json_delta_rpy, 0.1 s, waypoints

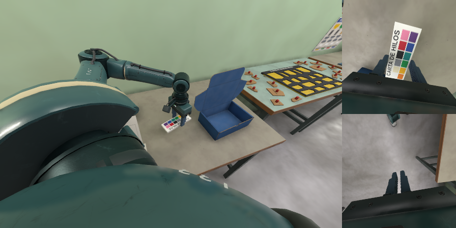R 427 -266 262, 0 0 -100, 35 94 0, 9. L 364 316 123, -1 0 -100, 11 99 0, 55. Base. Head 48 46. Camera 83 60 557, 47 51 -72, 74 -67 0

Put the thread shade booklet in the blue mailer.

{"right": {"position": {"x": 0.4, "y": -0.1, "z": -0.1}, "rotation": {"roll": 0.1, "pitch": 0.0, "yaw": 0.0}}, "left": {"position": {"x": 65.7, "y": -66.2, "z": -1.0}, "rotation": {"roll": -0.1, "pitch": -0.2, "yaw": -7.5}, "grip": 0.41}, "base": {"forward": 0.3, "left": -0.1, "turn_left": 0.0}, "head": {"pan": -0.2, "tilt": 0.0}}
